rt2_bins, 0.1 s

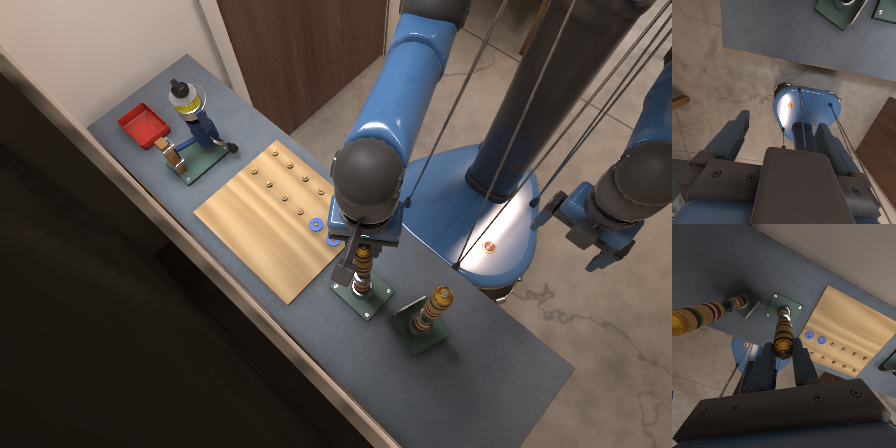R 585 14 273, 0 0 -100, 58 -81 0, 25. L 338 240 222, 0 0 -100, 0 -100 0, 94. Base. Camera 759 162 892, -25 -30 -92, -70 72 -5

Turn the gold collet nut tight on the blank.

0 128 128 128 128 128 128 145 128 128 128 128 128 128 0 128 128 128
